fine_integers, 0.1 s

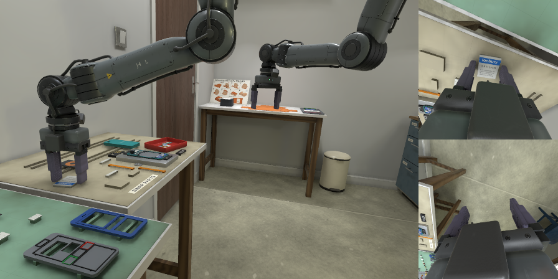R 462 -120 165, 0 0 -100, 0 -100 0, 94. L 157 555 17, 0 0 -100, 35 94 0, 56. Base. Camera -489 376 268, 94 -26 -24, -25 -97 4
46179,-12019,16477,31414,-4,0,9400,15661,55483,1659,5538,30894,0,5586,0,0,0

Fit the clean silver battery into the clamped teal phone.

46189,-12027,16479,31416,-4,-1,9400,15692,55537,1483,5550,30887,15,1586,-4,12,0
